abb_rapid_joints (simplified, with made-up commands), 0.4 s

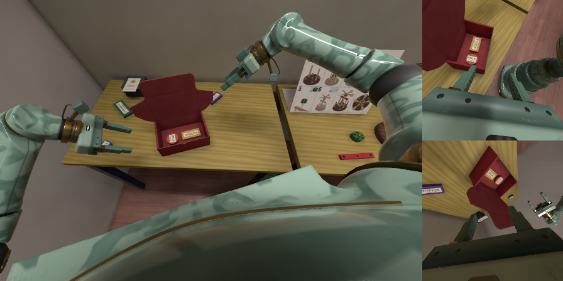R joints 69 57 -65 96 129 -73 -4, 511 -203 1074, 16 68 -71, -82 49 28, 70. L joints 28 42 -21 107 -124 105 -89, 419 181 1003, -2 -71 -71, -100 2 0, 70. Torso joints 397. Base. Camera 110 -19 1416, 47 -15 -87, -30 -95 0
T_ROB_R: MoveAbsJ [69.1,57.0,-64.9,96.2,128.5,-73.0,-3.5], v10, fine, tool0;
T_ROB_R: g_MoveTo 69.6;
T_ROB_L: MoveAbsJ [28.1,41.8,-21.1,107.0,-124.4,104.5,-89.2], v10, fine, tool0;
T_ROB_L: g_MoveTo 70.4;
Set_torso [396.9];
Set_base [0.0,0.0,0.0];

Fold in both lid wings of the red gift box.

T_ROB_R: MoveAbsJ [63.2,54.9,-56.2,95.9,126.1,-78.5,-49.4], v100, fine, tool0;
T_ROB_L: MoveAbsJ [27.7,42.8,-20.5,107.2,-123.4,105.0,-90.0], v20, fine, tool0;
Set_base [-0.1,-0.1,0.0];
